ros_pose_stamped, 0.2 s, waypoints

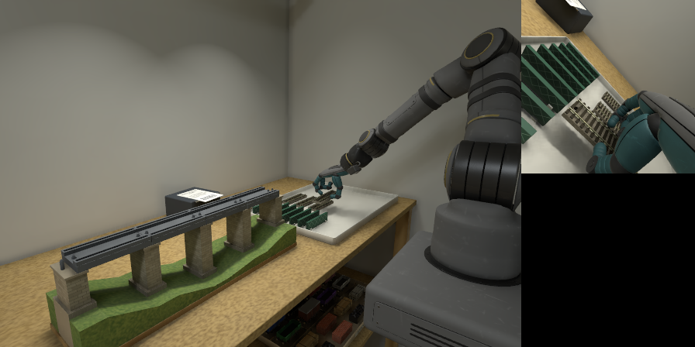R 462 -205 892, 13 0 -99, 99 0 13, 15, tips 14 19 91, 14 58 92, 5 37 56. Base. Camera 6 622 1181, 64 -74 -23, -76 -65 -1
pose: {position: {x: 0.4617, y: -0.2051, z: 0.8922}, orientation: {x: 0.705, y: 0.707, z: 0.046, w: 0.044}}
gripper: {position: 0.0153}
thumb: {thumb_x: 0.0144, thumb_y: 0.0193, thumb_z: 0.0909}
index: {index_x: 0.0143, index_y: 0.0576, index_z: 0.0919}
middle: {middle_x: 0.0055, middle_y: 0.0368, middle_z: 0.0562}
base: {forward: 0.0000, left: 0.0000, turn_left: 0.000}

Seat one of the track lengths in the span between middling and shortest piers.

pose: {position: {x: 0.5160, y: -0.1178, z: 0.9337}, orientation: {x: 0.704, y: 0.708, z: 0.043, w: 0.041}}
gripper: {position: 0.0005}
thumb: {thumb_x: 0.0144, thumb_y: 0.0264, thumb_z: 0.0878}
index: {index_x: 0.0156, index_y: 0.0487, index_z: 0.0879}
middle: {middle_x: 0.0055, middle_y: 0.0368, middle_z: 0.0533}
base: {forward: -0.0002, left: 0.0001, turn_left: 0.000}
